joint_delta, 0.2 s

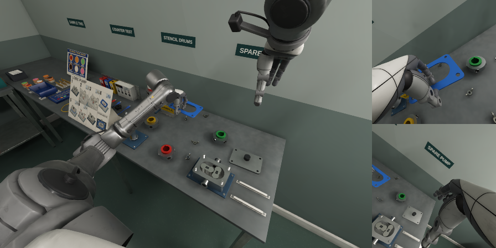R joints 113 36 -71 93 -100 91 -99, 558 74 509, 0 0 -100, 100 0 0, 104, tips 9 -10 133, 25 112 135, 7 113 135, -11 113 131. L joints 26 46 -8 106 42 -82 26, 672 411 233, 2 -7 -100, -100 0 -2, 5, tips 17 -37 123, 19 -67 124, 7 -49 67, -11 -46 61. Torso joints 854. Base. Head 31 41. Camera 128 47 720, 64 39 -66, 52 -85 0

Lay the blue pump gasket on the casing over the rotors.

R500500500500499500500500 L460472479572452488549495t501487495i501513493m500500500r500500501 B500500500
